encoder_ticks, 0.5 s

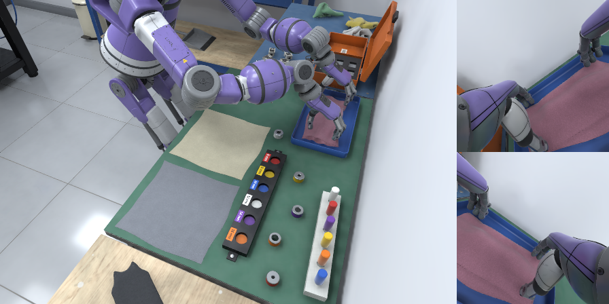R joints 81 25 -67 79 29 -66 55, 632 -88 39, 2 0 -100, 100 0 2, 65, tips 16 10 125, 21 89 126, 4 90 125, -13 89 122. L joints 66 13 -37 78 12 -72 33, 636 89 37, 2 1 -100, -100 0 -2, 77, tips 15 0 124, 21 -92 126, 4 -92 125, -13 -93 122. Torso joints 438. Base. Camera 649 -899 731, -27 63 -73, 92 39 0
2971,2333,1282,2949,2375,1302,2669,65,16,10,125,21,89,126,4,90,125,-13,89,122,2794,2195,1627,2933,2186,1226,2427,77,15,0,124,21,-92,126,4,-92,125,-13,-93,122,438,0,0,2048

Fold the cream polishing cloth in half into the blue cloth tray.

2992,2377,1288,3050,2372,1249,2695,73,15,3,125,21,90,125,4,91,125,-13,91,122,2795,2226,1626,3041,2189,1166,2451,74,15,-1,125,21,-92,125,4,-91,125,-13,-92,122,436,0,0,2048
